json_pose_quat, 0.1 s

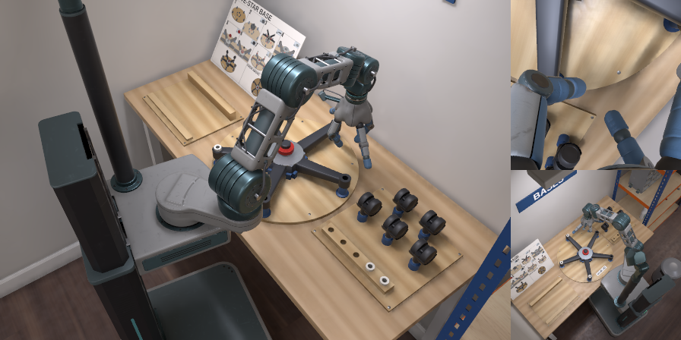R 586 24 146, 1 0 -100, 99 -12 1, 37, tips 0 -28 158, 124 0 138, 0 28 158, -124 0 138. Base. Camera -83 -820 1130, 27 63 -73, 91 -41 -1
{"arm": {"position": [0.586, 0.024, 0.146], "rotation": [0.003, 0.749, 0.662, 0.004], "gripper": 0.037, "thumb": [0.000, -0.028, 0.158], "index": [0.124, 0.000, 0.138], "middle": [0.000, 0.028, 0.158], "ring": [-0.124, 0.000, 0.138]}, "base": [0.000, 0.000, 0.000]}

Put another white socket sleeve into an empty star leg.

{"arm": {"position": [0.563, -0.040, 0.136], "rotation": [0.002, 0.750, 0.661, 0.002], "thumb": [0.000, -0.029, 0.158], "middle": [0.000, 0.029, 0.158], "ring": [-0.123, 0.000, 0.139]}}
